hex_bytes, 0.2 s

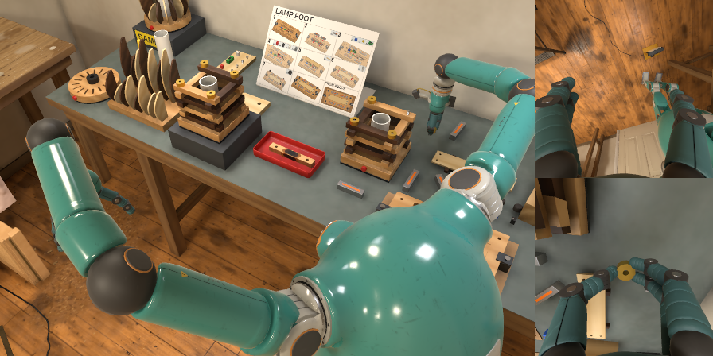R 480 1044 1185, 0 100 -1, 42 0 91, 16, tips 0 -16 144, 12 15 146, -12 18 146. L -391 754 601, 0 100 1, 84 -1 54, 126, tips 0 75 145, 12 -74 147, -12 -74 147. Base. Camera 1112, -4 73 69, 100 5 0

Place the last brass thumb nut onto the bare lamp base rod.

8088016E87F77FF3EEFE4800800800800800800800800800800800800800800800000800800800800800800800800800800800800
